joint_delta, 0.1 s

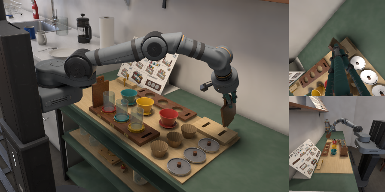R joints 72 -24 64 41 15 63 -79, 624 -523 974, 58 1 -81, 0 -100 -1, 20. Torso joints 769. Base. Camera -358 -974 1500, 62 63 -46, 73 -68 5

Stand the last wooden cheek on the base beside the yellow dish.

R507489493512504491503480 B500505500
